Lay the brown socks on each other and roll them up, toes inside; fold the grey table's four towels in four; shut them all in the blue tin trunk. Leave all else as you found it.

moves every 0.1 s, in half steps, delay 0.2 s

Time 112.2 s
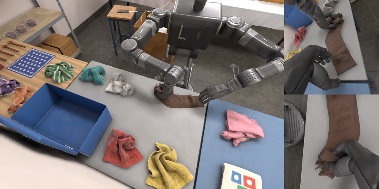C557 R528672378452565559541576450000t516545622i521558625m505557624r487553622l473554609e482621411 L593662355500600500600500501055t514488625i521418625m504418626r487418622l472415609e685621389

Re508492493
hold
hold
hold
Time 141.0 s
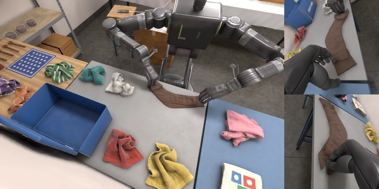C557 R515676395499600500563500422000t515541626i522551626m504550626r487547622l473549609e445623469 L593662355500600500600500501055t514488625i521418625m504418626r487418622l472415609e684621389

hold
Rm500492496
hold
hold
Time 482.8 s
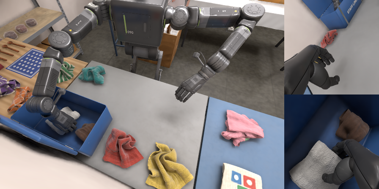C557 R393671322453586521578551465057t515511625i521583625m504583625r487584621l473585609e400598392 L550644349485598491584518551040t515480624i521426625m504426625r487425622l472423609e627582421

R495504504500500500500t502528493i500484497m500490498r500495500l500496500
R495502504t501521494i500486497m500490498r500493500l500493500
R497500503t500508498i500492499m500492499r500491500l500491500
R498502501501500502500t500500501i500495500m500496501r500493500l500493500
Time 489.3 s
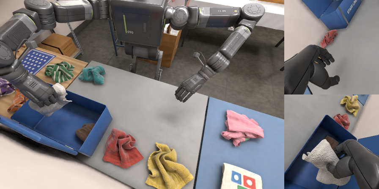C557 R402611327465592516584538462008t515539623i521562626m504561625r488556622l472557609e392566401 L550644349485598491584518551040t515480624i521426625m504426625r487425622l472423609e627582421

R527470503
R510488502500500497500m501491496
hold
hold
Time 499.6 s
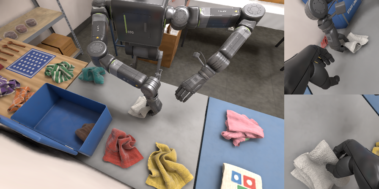C557 R507669344454587517582549470007t516538624i522560626m504560626r487554622l472554609e444605383 L550644349485598491584518551040t515480624i521426625m504426625r487425622l472423609e627582421

R477466510
R478468511
R475466511
R474464509499498498500
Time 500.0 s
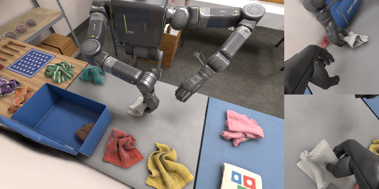C557 R502663345454587517582549471007t517538624i522560626m504560626r487554622l472554609e438603382 L550644349485598491584518551040t515480624i521426625m504426625r487425622l472423609e627582421

R472460508
R474458507499498496500e469476501
R473452505498500494500
R470448502498500494500
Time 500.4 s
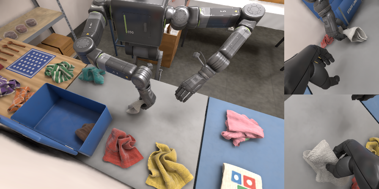C557 R497656347454587516583548471007t517538624i522560626m504560626r487554622l472554609e431599382 L550644349485598491584518551040t515480624i521426625m504426625r487425622l472423609e627582421

R470444502498500491500
R469442503497498490500
R467442502497498490500
R469440501498498491500
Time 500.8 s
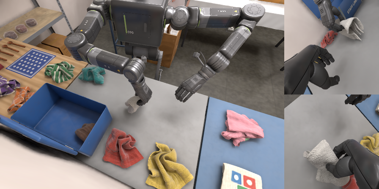C557 R492646347458590514585544471007t517538623i522561626m504560626r487554622l472554609e423595383 L550644349485598491584518551040t515480624i521426625m504426625r487425622l472423609e627582421

R467440499498500491500
R466442500498500491500
R462446499498500491500e468476512
R461448497499498493500e471474512
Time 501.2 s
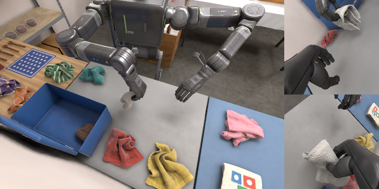C557 R486634347464593512588538471007t517539623i522561626m504560626r487554622l472554609e415591385 L550644349485598491584518551040t515480624i521426625m504426625r487425622l472423609e627582421

R457448493498498494500
R452452491
R450454488
R447454488500500497500
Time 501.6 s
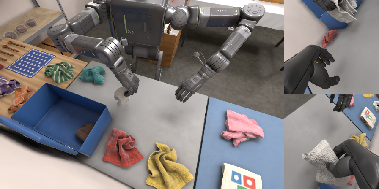C557 R478624346469594510590533471007t517539623i522561626m504561626r487554622l472554609e408586388 L550644349485598491584518551040t515480624i521426625m504426625r487425622l472423609e627582421

R446454486
R446456486499498498500
R447456488499498498500
R447456488
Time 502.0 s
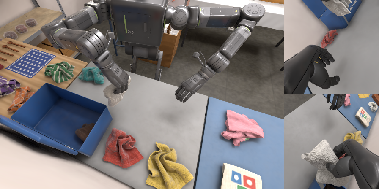C557 R467614342470595510590531471007t517539623i522561626m504561626r487554622l472554609e402582391 L550644349485598491584518551040t515480624i521426625m504426625r487425622l472423609e627582421

R446460489
R441466487499498498500
R439476487
R437484488
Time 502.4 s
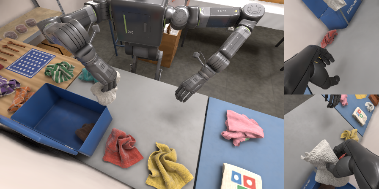C557 R458607340471595509591531471007t517539623i522561626m504561626r487554622l472554609e400580392 L550644349485598491584518551040t515480624i521426625m504426625r487425622l472423609e627582421

R436490490501500502500e484490512
R437494491e484490512
R458498494500498503500
R483498499
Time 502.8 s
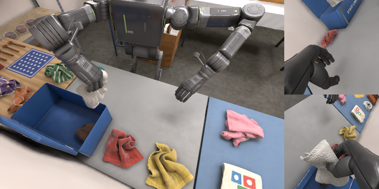C557 R445603337471595509591530472007t517539623i522561626m504561626r487554622l472554609e396578395 L550644349485598491584518551040t515480624i521426625m504426625r487425622l472423609e627582421

hold
hold
hold
R472500498
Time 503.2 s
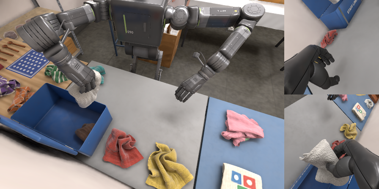C557 R440603336470595509591532473007t517539623i522561626m504561626r487554622l472554609e395578396 L550644349485598491584518551040t515480624i521426625m504426625r487425622l472423609e627582421

R445500492500500500500
R430500489
R430498489501498502500
R433498489500498503500
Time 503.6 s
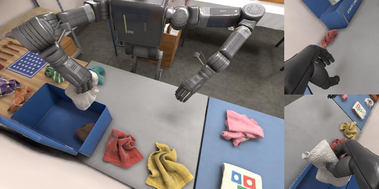C557 R435603335469595509591532473007t517539623i522561626m504561626r487554622l472554609e393578397 L550644349485598491584518551040t515480624i521426625m504426625r487425622l472423609e627582421

R433496489
R433498489500500503500
R430498489
R433500489500498503500
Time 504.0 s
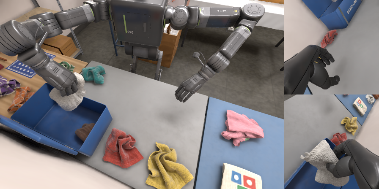C557 R421603332468594509591533474007t517539623i522561626m504561626r487554622l472554609e392578398 L550644349485598491584518551040t515480624i521426625m504426625r487425622l472423609e627582421

R433498489
R433498489500498503500
R433500489
R435504492501498504500
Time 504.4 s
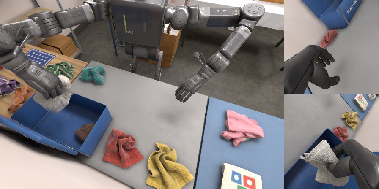C557 R406604329467594509590535475007t517539623i522561626m504561626r487554622l472554609e392576398 L550644349485598491584518551040t515480624i521426625m504426625r487425622l472423609e627582421

R438510498
R442516503501500504500
R443524507501500504500
R447530512501500507500
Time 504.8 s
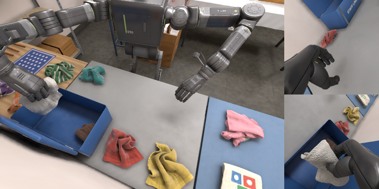C557 R393605327465593510590537476007t517539623i522561626m504561626r487554622l472554609e395575396 L550644349485598491584518551040t515480624i521426625m504426625r487425622l472423609e627582421

R449534515501500507500e476508512
R452536518501500507500e472512516
R453536516501500507500
R458538515501500507500
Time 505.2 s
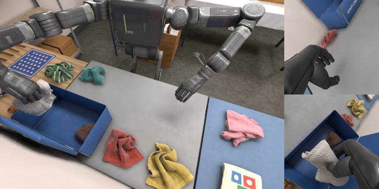C557 R384611328461591511588540476007t517539623i522561626m504561626r487554622l472554609e392577398 L550644349485598491584518551040t515480624i521426625m504426625r487425622l472423609e627582421

R462540514502500506500
R468538512502500506500
R475540511
R482540507501500504500
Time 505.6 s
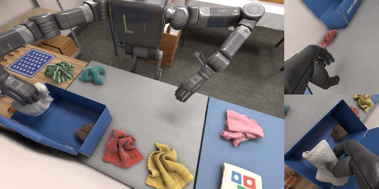C557 R375619331457589512586545476007t517538623i522561626m504560626r487554622l472554609e388580400 L550644349485598491584518551040t515480624i521426625m504426625r487425622l472423609e627581421

R487542506501500504500
R491540505
R493542504500500503500
R493540504501500504500
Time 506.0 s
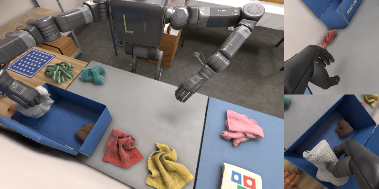C557 R370629332454588513585548477007t517538624i522561626m504560626r487554622l472554609e385586402 L550644349485598491584518551040t515480624i521426625m504426625r487425622l472423609e627581421

R491540505
R491540505500500503500
R494538505500500503500
R494532505500500503500
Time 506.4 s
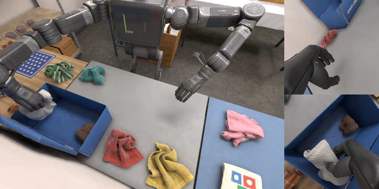C557 R369636333452587514584550477007t517538624i522561626m504560626r487553622l472554609e384589403 L550644349485598491584518551040t515480624i521426625m504426625r487425622l472423609e627581421

R495526504500498503500
R496518501
R498512501
hold
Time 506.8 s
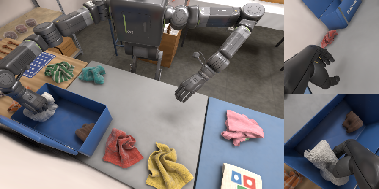C557 R368643333450586513583551477007t517538624i522561626m504560625r487553622l472554609e383593404 L550644349485598491584518551040t515480624i521426625m504426625r487425622l472423609e627581421

hold
hold
hold
R501500502501500502500
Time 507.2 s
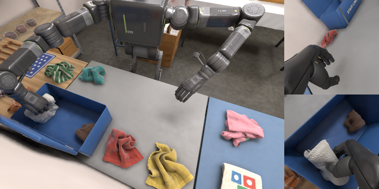C557 R368645333450586513583552478007t517538624i522561626m504560625r487553622l472554609e383594404 L550644349485598491584518551040t515480624i521426625m504426625r487425622l472423609e627581421

R506504500501502504500
R513508497502500506500
R516512494502500509500e506498495
R520516493502500509500
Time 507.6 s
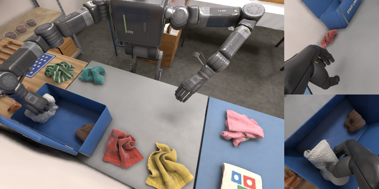C557 R368646333449585514582553478007t517538624i522560626m504560625r487553622l472554609e384594403 L550644349485598491584518551040t515480624i521426625m504426625r487425622l472423609e627581421

R520516493501500510500
R523516493502500511500
R523518493503500510500
R523518493502500509500
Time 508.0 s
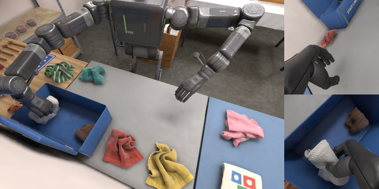C557 R372649331443581515578559479007t517538624i522560626m504560625r487553622l472554609e386595401 L550644349485598491584518551040t515480624i521426625m504426625r487425622l472423609e627582421

R520518493502500506500
R520518493501500504500
R520518493501500504500
R520518493
